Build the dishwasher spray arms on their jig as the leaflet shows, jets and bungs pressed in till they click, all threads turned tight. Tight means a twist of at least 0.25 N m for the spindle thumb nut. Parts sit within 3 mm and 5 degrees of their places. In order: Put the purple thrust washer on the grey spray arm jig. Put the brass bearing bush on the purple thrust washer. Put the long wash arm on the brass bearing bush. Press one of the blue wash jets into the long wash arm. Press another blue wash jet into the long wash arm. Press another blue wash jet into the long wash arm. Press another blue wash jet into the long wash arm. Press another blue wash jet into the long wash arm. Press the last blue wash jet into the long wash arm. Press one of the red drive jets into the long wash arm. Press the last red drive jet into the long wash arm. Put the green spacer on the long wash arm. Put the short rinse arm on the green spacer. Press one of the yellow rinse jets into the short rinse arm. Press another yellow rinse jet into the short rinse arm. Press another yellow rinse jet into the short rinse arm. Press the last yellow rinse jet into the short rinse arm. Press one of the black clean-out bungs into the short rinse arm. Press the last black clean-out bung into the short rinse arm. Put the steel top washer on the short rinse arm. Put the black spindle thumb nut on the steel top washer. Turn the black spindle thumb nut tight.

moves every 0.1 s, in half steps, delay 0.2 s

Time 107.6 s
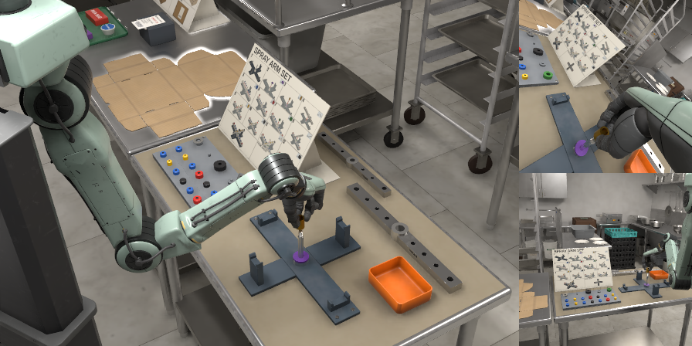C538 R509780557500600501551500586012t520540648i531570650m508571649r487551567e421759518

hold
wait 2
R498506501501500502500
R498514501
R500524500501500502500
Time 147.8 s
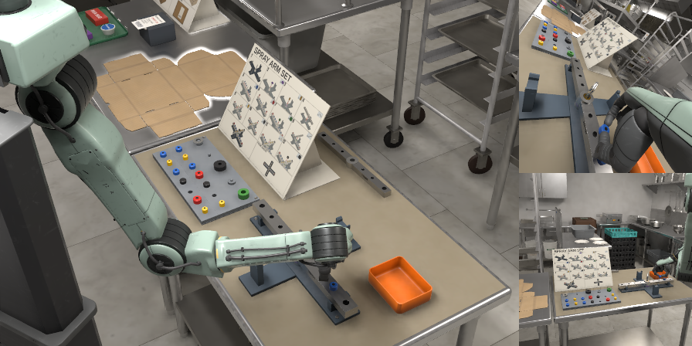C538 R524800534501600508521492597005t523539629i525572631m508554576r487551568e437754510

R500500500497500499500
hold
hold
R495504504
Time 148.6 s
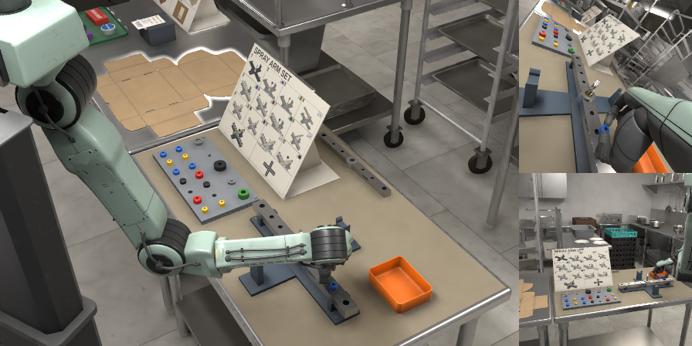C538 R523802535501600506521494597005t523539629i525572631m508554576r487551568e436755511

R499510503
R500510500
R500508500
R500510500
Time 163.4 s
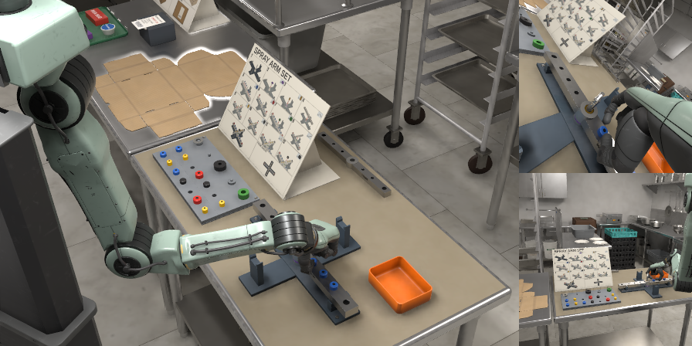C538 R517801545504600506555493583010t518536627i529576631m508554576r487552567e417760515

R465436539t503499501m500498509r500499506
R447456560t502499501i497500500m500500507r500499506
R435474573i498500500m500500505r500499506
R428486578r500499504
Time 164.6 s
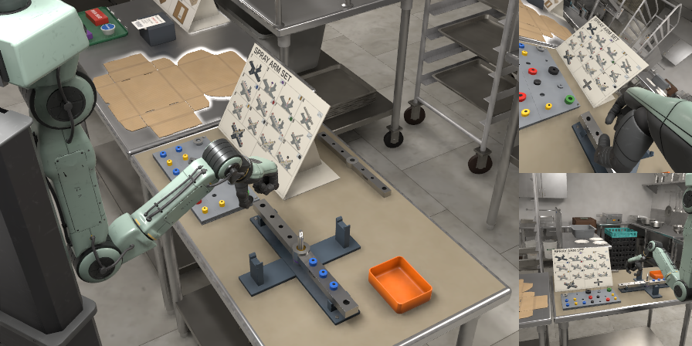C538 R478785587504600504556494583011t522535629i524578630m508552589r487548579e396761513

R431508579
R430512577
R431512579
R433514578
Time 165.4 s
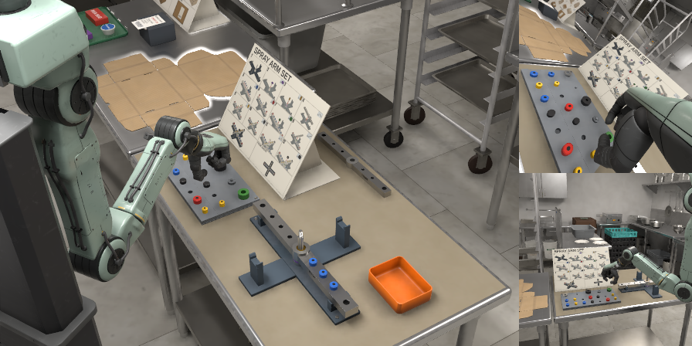C538 R447790621504600505555494583011t522535629i524578630m508552589r487548579e399762516

R435530573
R438534567
R447534560
R460532547
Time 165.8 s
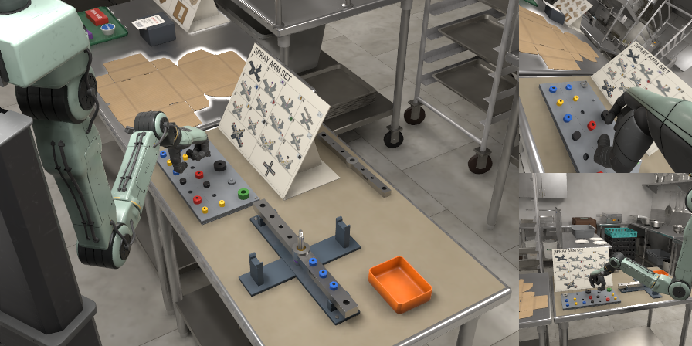C538 R432797637504600505556493583011t522535629i524578630m508552589r487548579e401761524

R471528533
R481520520
R490514511
R496506506
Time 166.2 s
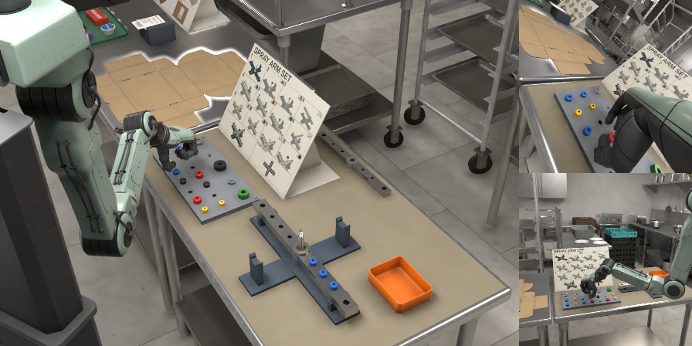C538 R425803645504600505556493583011t522535629i524578630m508552589r487548579e401761530

hold
hold
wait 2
R496508506
R494518511
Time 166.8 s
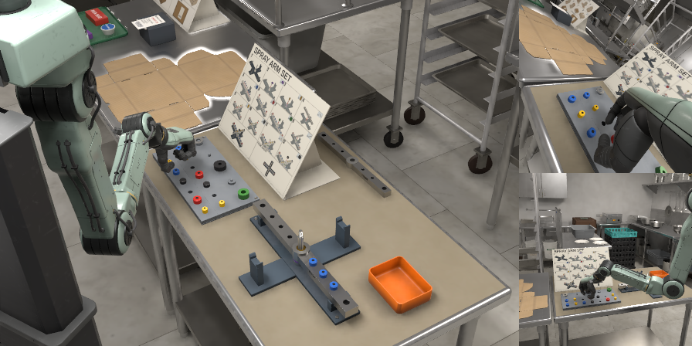C538 R424804646504600506555493583011t522535629i524578630m508552589r487548579e401761530

R495524513
R494528511
R496530506
R501530502
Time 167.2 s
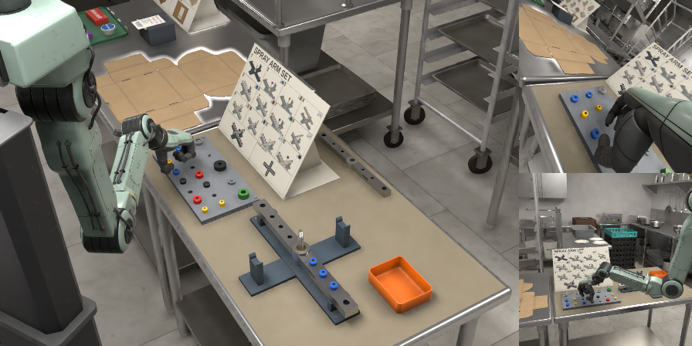C538 R423808648504600506556493583011t522535629i524578630m508552589r487548579e401760532

R502526499
R499518498t501502500i500498500
R500510500t500505500i500495500
R500504500
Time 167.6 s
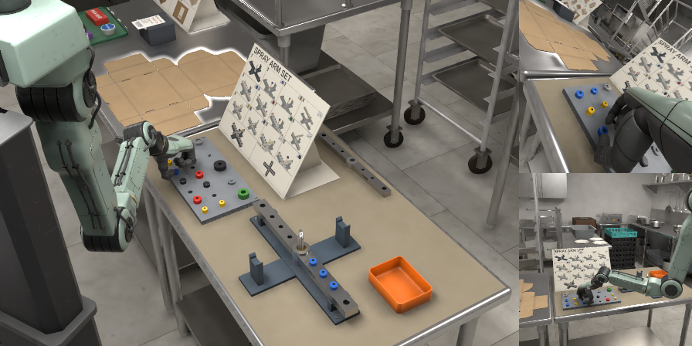C538 R423814649504600505556493583011t522535629i524578630m508552589r487548579e401760532

Rt500503500i501495500
Rt500499499i500498499
Rt501505497i501493496m500500497r500500498
Rt502511495i502489494m500500496r500500496
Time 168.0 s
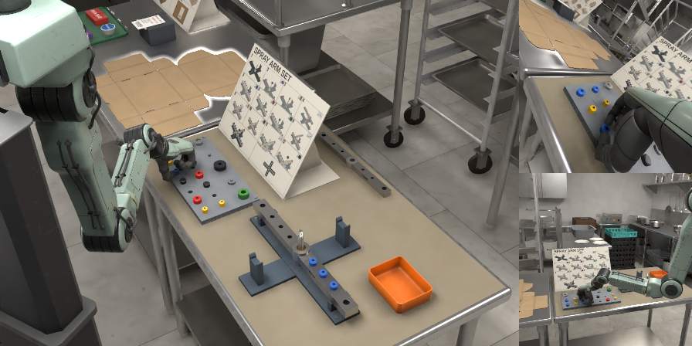C538 R423815649504600506555493583006t522538629i524574631m508552589r487548579e401760532

R500500500500498500500t502513494i502488494m500500496
R500490500t502514494i503488494m500500496r500500496
R505476496i502487494m500500496r500500497
R519462480m500500496r500500497
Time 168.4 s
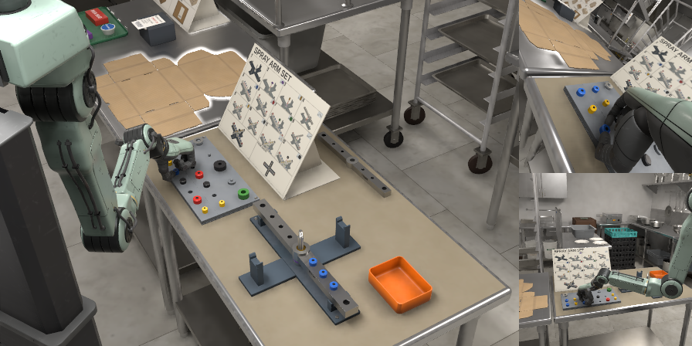C538 R423815649504600506555493583004t522539628i524572629m508552585r487548576e401760532

R536454463m500500496r500501497
R552456447
R564464434500498500500m500500497r500501497
R571472429
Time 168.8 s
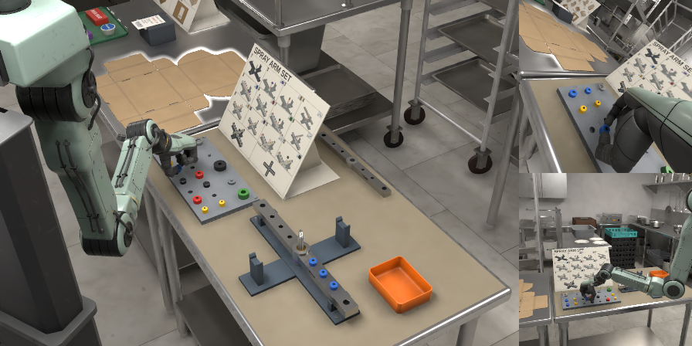C538 R429806643504600506555493583004t522539628i524572630m508552580r487549571e401761526

R573480426498498501500m500501498r500501498
R573484426497496499500
R573486426m500502498r500502498
R573488426499498498500
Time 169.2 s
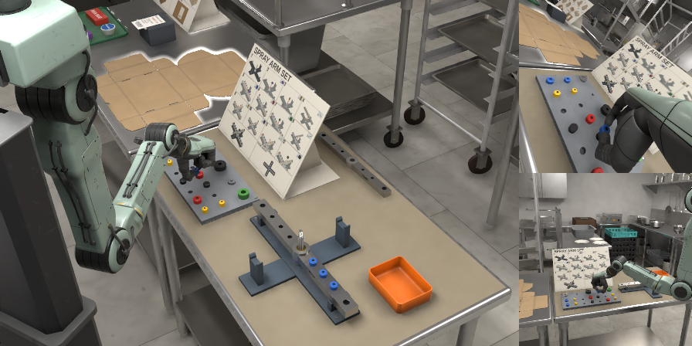C538 R444800627503600506553493585004t522539628i524572630m508553577r487550569e400762516

R573490426
R573492426499498498500
R573496426
R573498426497498499500
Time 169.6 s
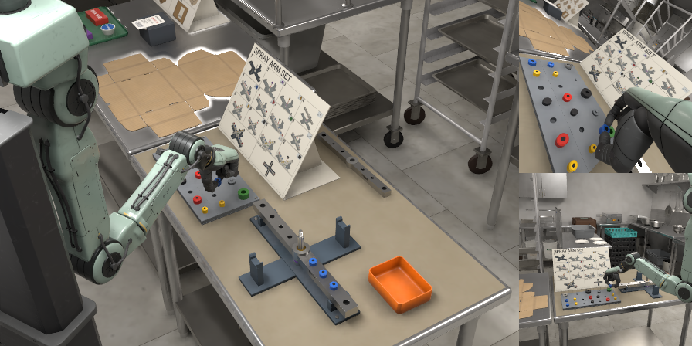C538 R461798611503600507551493586005t522539628i524572630m508554575r487552567e396761512

R573498426498496501500
R573500426
R575502425497498499500
R575504425497498499500
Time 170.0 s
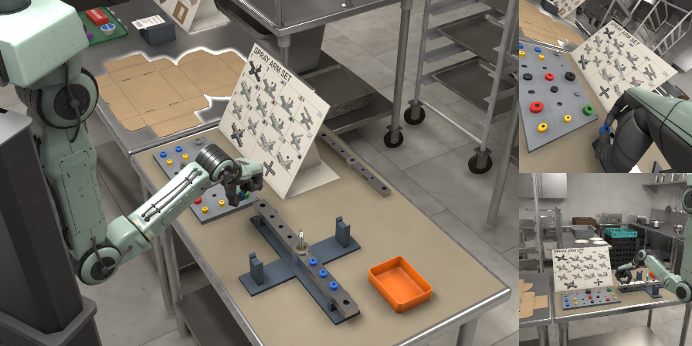C538 R477797594503600507548493587005t522539628i524572630m508554575r487552567e397761514

R574506428497498499500
R568508433497498499500
R560510439
R550510450
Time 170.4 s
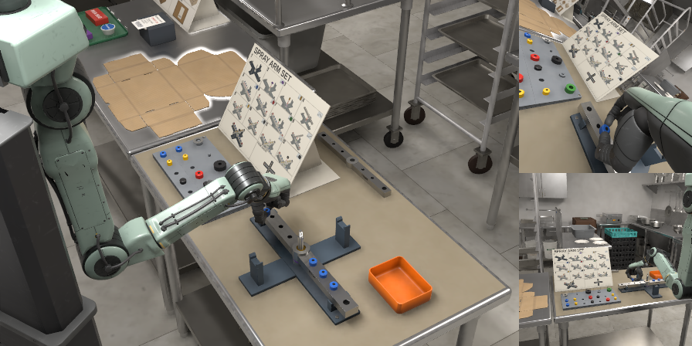C538 R494798578503600507547493588005t522539628i524572630m508554575r487552567e404761517

R537510461
R526508475
R514506487
R506502495
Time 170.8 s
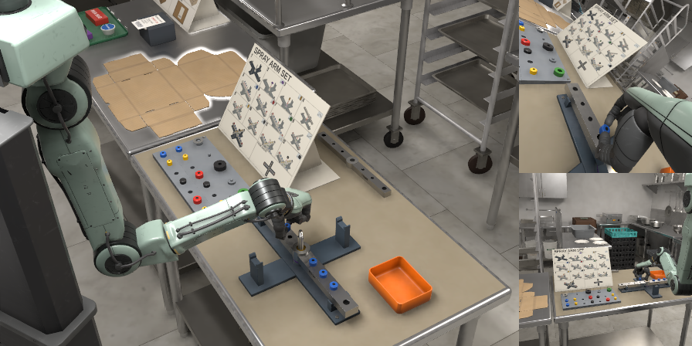C538 R504800568503600507546493588005t522539628i524572630m508554575r487552567e410761518

hold
R500500500
hold
hold
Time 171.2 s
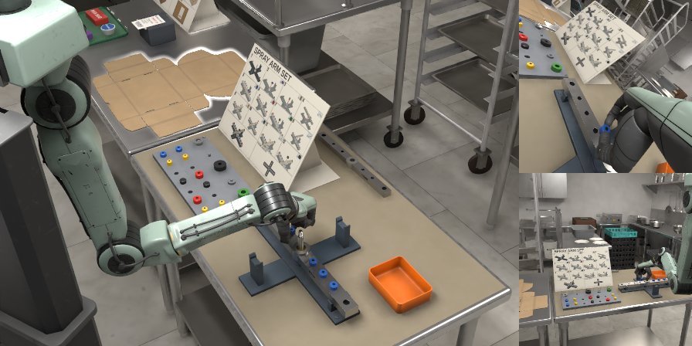C538 R505801567503600506546493588005t522539628i524572630m508554575r487552567e410761518

R496504506
R494508511
R494510511
R495510509
R497512504
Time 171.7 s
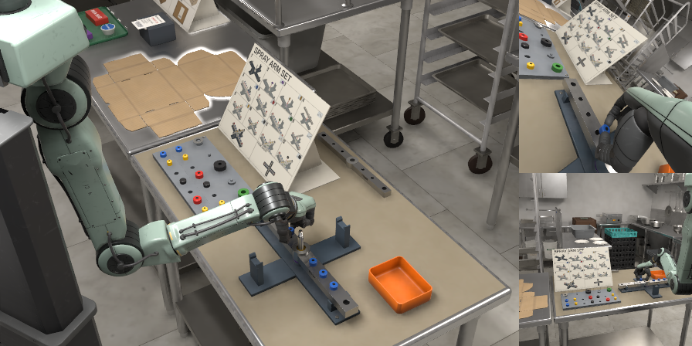C538 R504802569503600506546493588005t522539628i524572630m508554575r487552567e410761518

R500510500
R500508500
R500508500
R500510500
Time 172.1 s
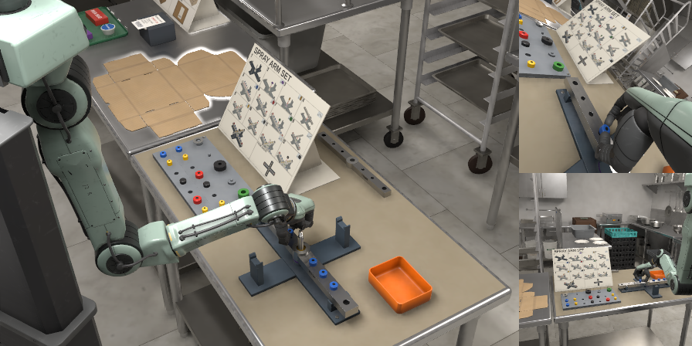C538 R504804569503600506546493588005t522539628i524572630m508554575r487552567e409761518

R500510500
hold
hold
R498512501t502518491i503484492
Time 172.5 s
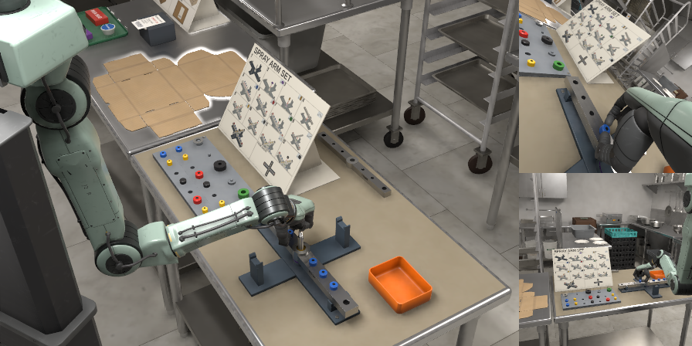C538 R504805569503600506546493588005t522539628i524572630m508554575r487552567e409761518

R498516501
R498518501
R498522501t503519491i503483491
R498524501
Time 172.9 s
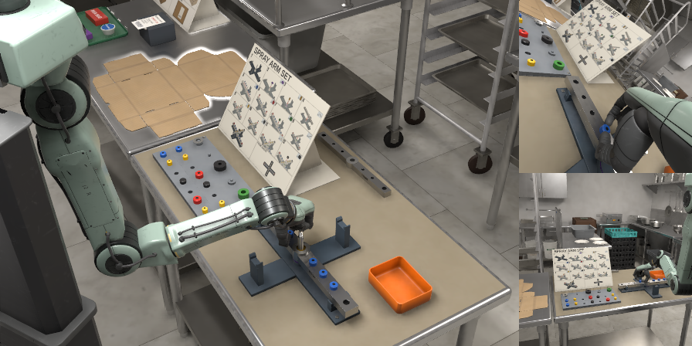C538 R504806569504600507547493588005t522539628i524572630m508554575r487552567e409761518

R500520500
hold
hold
R498514501
